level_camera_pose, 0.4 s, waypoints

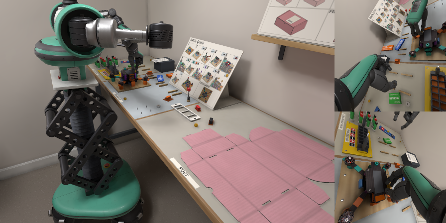R -200 401 1291, 0 100 0, 12 0 99, 7, tips 15 35 124, 24 57 125, 6 58 124, -10 42 56, -22 42 51. L -272 309 1552, 0 100 0, -92 0 39, 21, tips 15 -22 125, 15 -72 125, 6 -43 74, -10 -40 66, -22 -39 60. Base. Camera 494, 0 47 88, 100 1 0
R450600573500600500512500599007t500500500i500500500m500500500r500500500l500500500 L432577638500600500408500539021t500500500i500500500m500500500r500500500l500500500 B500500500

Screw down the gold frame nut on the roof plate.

R450600573501600500581500558000t502508498i499495498m500497498r500502499l501499500
